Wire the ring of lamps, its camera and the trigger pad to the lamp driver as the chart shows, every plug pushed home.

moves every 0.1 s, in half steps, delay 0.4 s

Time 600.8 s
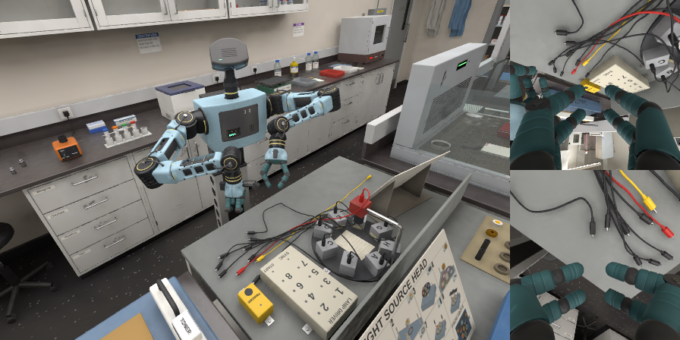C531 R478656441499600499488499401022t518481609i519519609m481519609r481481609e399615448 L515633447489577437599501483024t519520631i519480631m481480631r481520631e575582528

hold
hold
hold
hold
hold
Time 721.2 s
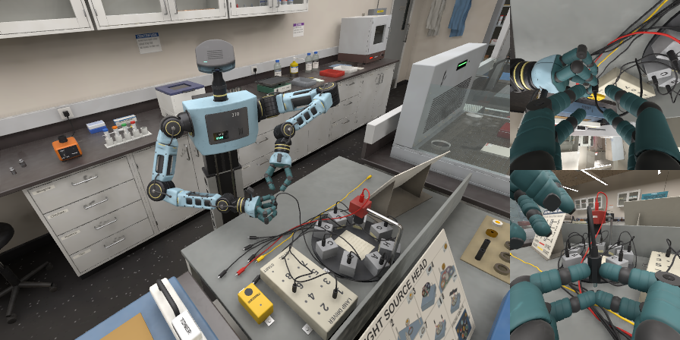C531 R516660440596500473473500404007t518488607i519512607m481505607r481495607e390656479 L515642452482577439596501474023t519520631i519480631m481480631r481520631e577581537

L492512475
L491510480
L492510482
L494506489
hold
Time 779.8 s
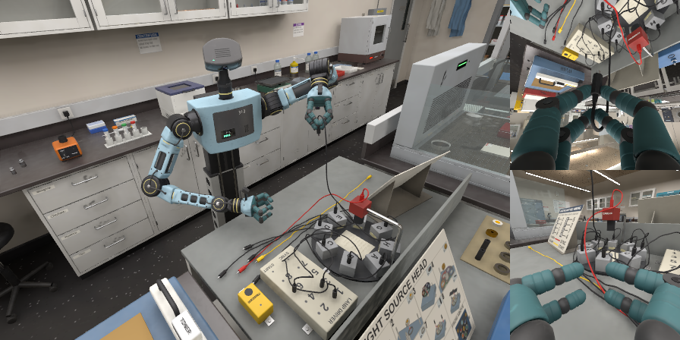C531 R511663448599500483483500401022t518481609i519519609m481519609r481481609e385651480 L551580458488567427599500483006t518512629i519490631m481496631r481505631e581571567

hold
hold
hold
hold
hold
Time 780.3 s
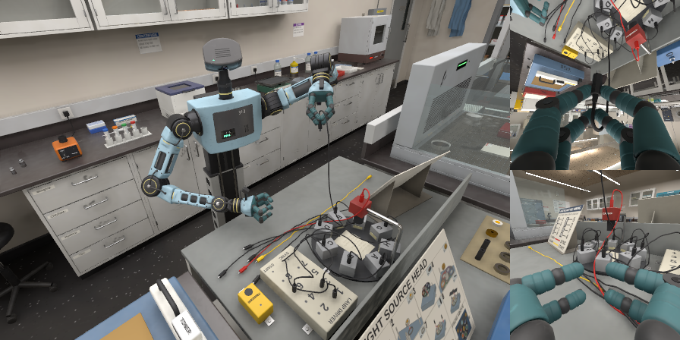C531 R511663448599500483483500401022t518481609i519519609m481519609r481481609e385651480 L552577459488567427599500483006t518512629i519490631m481496631r481505631e580570566

hold
hold
hold
hold
hold
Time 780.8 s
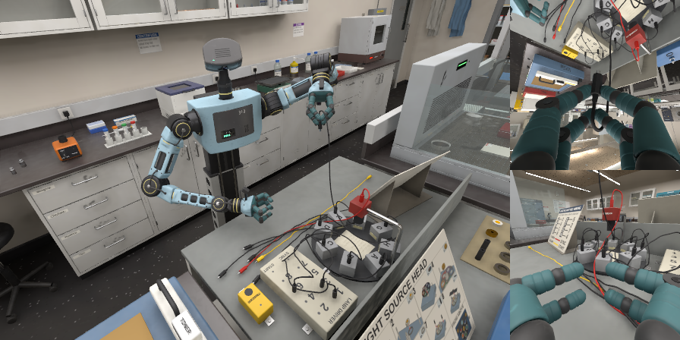C531 R511663448599500483483500401022t518481609i519519609m481519609r481481609e385651480 L552577459488567427599500483006t518512629i519490631m481496631r481505631e581570566

hold
hold
hold
hold
hold
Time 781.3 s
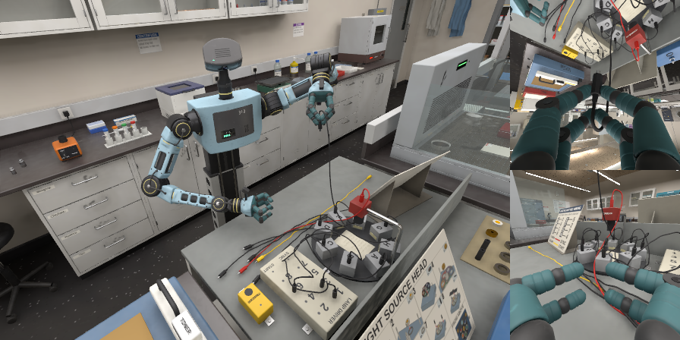C531 R511663448599500483483500401022t518481609i519519609m481519609r481481609e385651480 L552577459488567427599500483006t518512629i519490631m481496631r481505631e580570566

hold
hold
hold
hold
hold
hold
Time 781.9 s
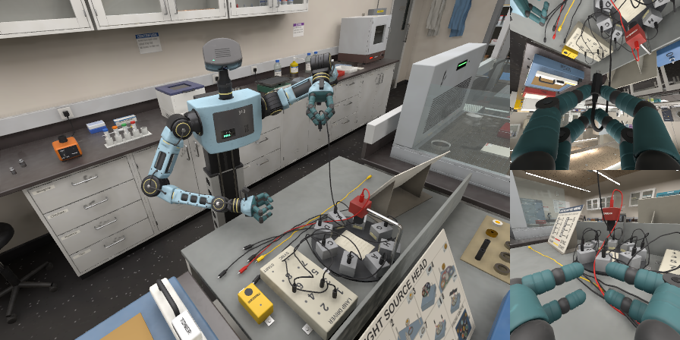C531 R511663448599500483483500401022t518481609i519519609m481519609r481481609e385651480 L552577459488567427599500483006t518512629i519490631m481496631r481505631e580570566

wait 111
Re500494487
hold
Re497486478
hold
Re497482473
Re499482471
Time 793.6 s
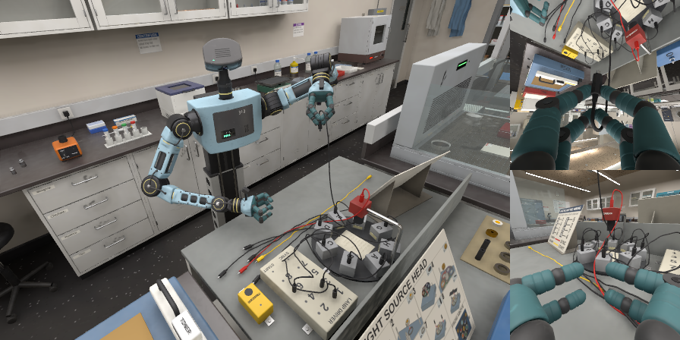C531 R511663448599500483483500401022t518481609i519519609m481519609r481481609e385650478 L552577459488567427599500483006t518512629i519490631m481496631r481505631e580570566

Re500478468
Re499476466
R489498499499498504500e492468463 L493500498
R470496493496494518500e471454465 L480506486
R453492491494488532500 L466510474
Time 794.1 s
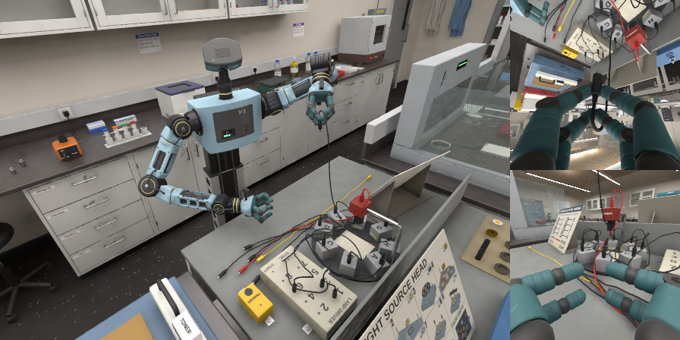C531 R511663448599499483483500401022t518481609i519519609m481519609r481481609e384648474 L552577459488567427599500483006t518512629i519490631m481496631r481505631e581570566

R441490488494486540500 L457512468
R439488487495484542500 L456512469
R439488489493484542500 L456512469
R440488484493486542500e470384455 L458514470
R440488484493486542500e475404475 L458516470498500501500
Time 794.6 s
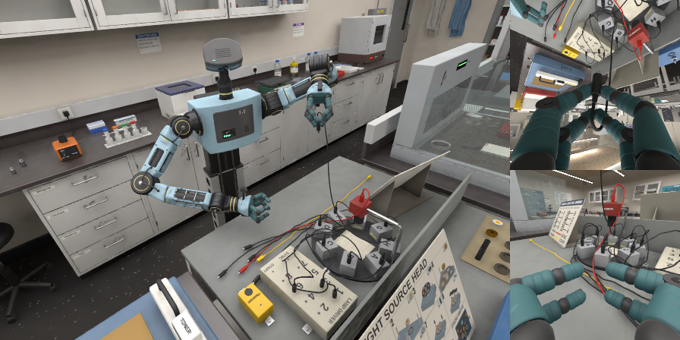C531 R507663447599509486487496401022t518481609i519519609m481519609r481481609e380639467 L550579456488567427599500483006t518512629i519490631m481496631r481505631e580569564

R440488486493486542500 L458514470
R440486491493484542500 L457512468500498500500
R439486489493484542500 L459512467e478482459
R440484486493484542500 L461514467502496499500
R440484486493484542500 L463516466502494499500
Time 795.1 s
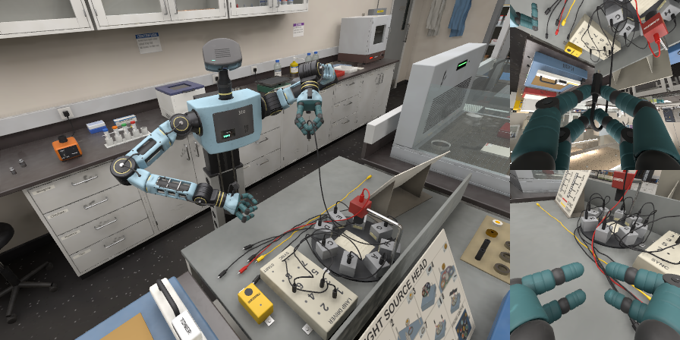C531 R493662443592540496500489401022t518481609i519519609m481519609r481481609e371617459 L540582448488567427599499483006t518512629i519490631m481496631r481505631e578566555

R442484486493486542500 L464516463502492499500
R442484484493486542500 L466518463504490501500
R442484484493486542500 L468518460506490500500
R442484484493486542500 L469518460506488500500
R442484484492486545500 L469518460506488500500
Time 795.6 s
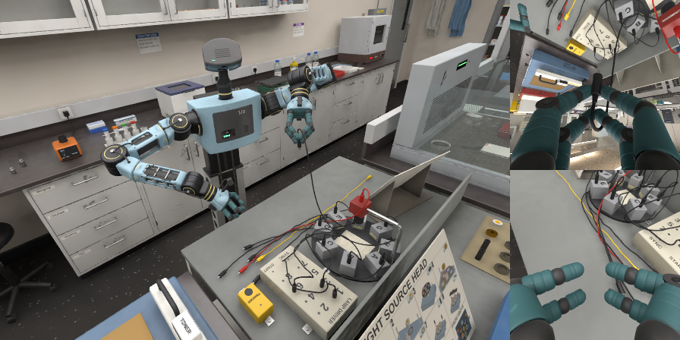C531 R479659440574567503517485402022t518481609i519519609m481519609r481481609e366606460 L531585440490568427599499486006t518512629i519490631m481496631r481505631e573562546

R442484484492486545500 L470516462506486500500e454488450
R444482483492486545500 L470516462506488500500e452490451
R444482485491486543500 L470516462506488498500
R444482485491486543500 L470518462506488498500
R446482484491486543500 L470518462506486500500
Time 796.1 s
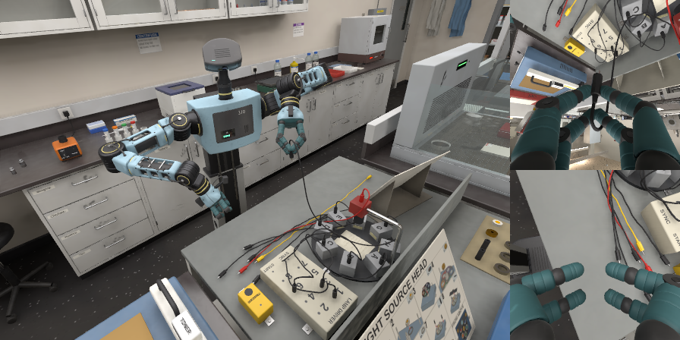C531 R465656436549587505532488406022t518481609i519519609m481519609r481481609e366603460 L524590430496572431600500494006t518512629i519490631m481496631r481505631e565560534

R446482483492486545500 L469518460506486500500
R453484486494488540500e524496477 L474516467504488501500
R471488491496494525500e518496483 L485510480502494499500e466504475
L494502496e484500491
hold
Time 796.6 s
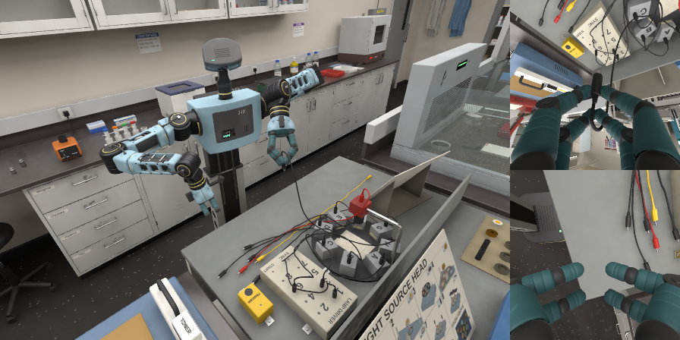C531 R451653432518598503546494411022t518481609i519519609m481519609r481481609e369603456 L517594420503576435600500504006t518512629i519490631m481496631r481505631e553559522

R501498504499500503500
hold
hold
hold
L501500504
